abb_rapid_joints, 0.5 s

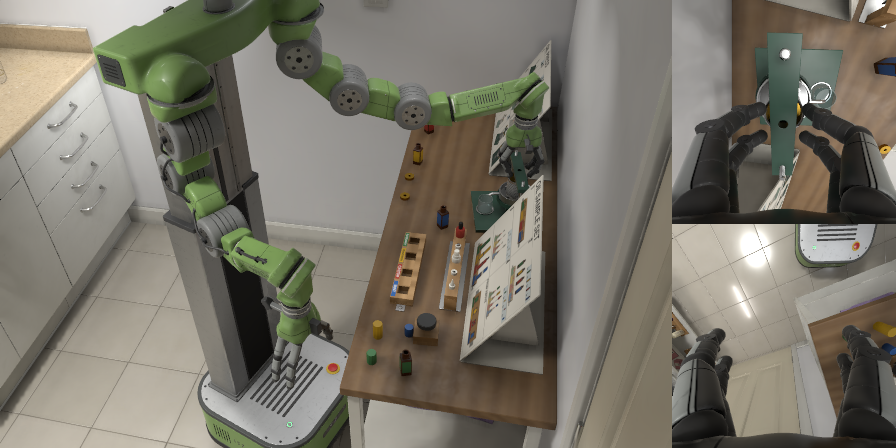R joints 20 -29 72 71 116 152 6, 413 -319 172, 0 0 -100, 0 100 0, 126, tips 18 -74 147, 18 74 147, -18 74 147, -18 -74 147. L joints 35 43 14 43 136 125 130, 560 533 160, 0 0 -100, -87 -49 0, 39, tips 18 27 147, 18 -28 147, -18 -28 146, -18 27 146. Torso joints 809. Base. Camera 1034 -1022 1350, -44 61 -66, 84 54 -6
T_ROB_R: MoveAbsJ [20.3,-28.9,72.0,71.3,116.1,152.5,5.8], vmax, fine, tool0;
T_ROB_R: g_MoveTo 126.1;
T_ROB_R: Set_thumb [18.4,-73.9,146.7];
T_ROB_R: Set_index [18.4,73.7,146.7];
T_ROB_R: Set_middle [-18.4,73.7,146.7];
T_ROB_R: Set_ring [-18.4,-73.7,146.7];
T_ROB_L: MoveAbsJ [35.1,43.1,14.2,43.5,136.3,125.0,130.1], vmax, fine, tool0;
T_ROB_L: g_MoveTo 39.0;
T_ROB_L: Set_thumb [18.4,27.3,146.9];
T_ROB_L: Set_index [18.4,-27.7,146.7];
T_ROB_L: Set_middle [-18.4,-27.6,146.4];
T_ROB_L: Set_ring [-18.4,27.0,146.4];
Set_torso [809.3];
Set_base [0.0,0.0,0.0];

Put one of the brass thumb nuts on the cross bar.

T_ROB_R: MoveAbsJ [20.4,-29.1,72.2,71.5,116.1,152.5,5.7], vmax, fine, tool0;
T_ROB_R: Set_index [18.4,73.6,146.7];
T_ROB_R: Set_middle [-18.4,73.6,146.7];
T_ROB_R: Set_ring [-18.4,-73.6,146.7];
T_ROB_L: MoveAbsJ [37.1,33.6,27.5,48.6,125.7,140.6,117.5], vmax, fine, tool0;
T_ROB_L: g_MoveTo 40.1;
T_ROB_L: Set_thumb [18.4,28.0,146.9];
T_ROB_L: Set_index [18.4,-27.8,146.7];
T_ROB_L: Set_middle [-18.4,-27.6,146.3];
T_ROB_L: Set_ring [-18.4,28.1,146.3];
Set_base [0.0,-0.1,0.0];
